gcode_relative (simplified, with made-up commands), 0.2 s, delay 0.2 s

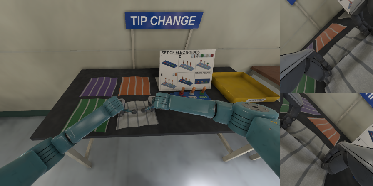R 558 -73 15, 1 0 -100, 99 11 1, 0, tips 15 40 123, 20 53 124, 4 53 123. L 538 107 16, 3 0 -100, -99 -11 -3, 0, tips 14 -39 123, 21 -50 125, 4 -51 124. Base. Head 0 43. Camera 155 0 537, 73 0 -68, 0 -100 0

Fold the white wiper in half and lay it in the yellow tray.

T1 G91 G1 X0.0 Y-0.3 Z11.8 A0.1 B-0.2 C0.0 S0.0
T1 M100 (thumb) 0.8 1.7 -1.2
T1 M100 (index) 0.1 -1.1 -0.9
T1 M100 (middle) 0.2 -1.0 -0.3
T2 G91 G1 X-0.1 Y-0.2 Z11.4 A0.0 B0.0 C0.0 S0.2
T2 M100 (index) -0.8 1.0 0.3
T2 M100 (middle) -0.4 1.2 -0.5
